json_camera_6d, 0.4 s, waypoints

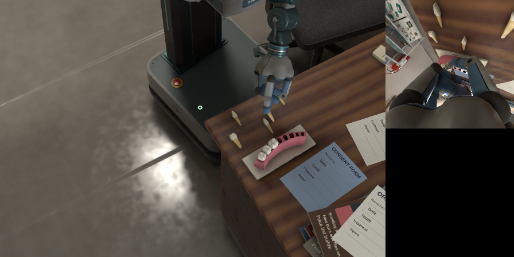R 221 -67 1885, -12 92 38, 96 21 -20, 0, tips 0 22 128, 17 0 159, 0 -18 96, -17 0 159. Base. Camera 1737, -3 -48 -88
{"arm": {"position": [0.221, -0.067, 1.885], "rotation": [0.265, -0.336, 0.904, 0.956, 0.211, -0.201], "gripper": 0.000, "thumb": [0.000, 0.022, 0.128], "index": [0.017, 0.000, 0.159], "middle": [0.000, -0.018, 0.096], "ring": [-0.017, 0.000, 0.159]}, "base": [0.000, 0.000, 0.000]}

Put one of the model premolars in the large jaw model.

{"arm": {"position": [0.231, -0.052, 1.868], "rotation": [-0.008, -0.414, 0.910, 0.965, 0.234, 0.115], "gripper": 0.000, "thumb": [0.000, 0.029, 0.121], "index": [0.003, 0.000, 0.153], "middle": [0.000, -0.023, 0.096], "ring": [-0.003, 0.000, 0.152]}, "base": [0.000, 0.000, 0.000]}
